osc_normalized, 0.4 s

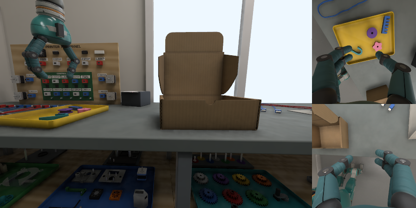R 419 -353 992, 33 19 -92, 6 -98 -18, 53, tips 0 -36 146, 12 35 147, -12 34 146. L 540 317 937, 9 10 -99, 91 -40 4, 55, tips 0 37 145, 12 -36 147, -12 -36 147. Base. Head 2 8. Camera 180 3 897, 99 3 -14, 3 -100 0

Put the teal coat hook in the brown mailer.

[0.000, 0.000, 0.000, 0.000, 0.000, 0.000, 0.15, 0.000, 0.000, 0.000, 0.000, 0.000, 0.000, 0.000, 0.000, 0.000, -0.074, -0.044, -0.115, -0.035, 0.031, 0.650, 0.11, 0.000, 0.000, 0.000, 0.000, 0.000, 0.000, 0.000, 0.000, 0.000, 0.000, 0.000, 0.000, 0.000, 0.000]
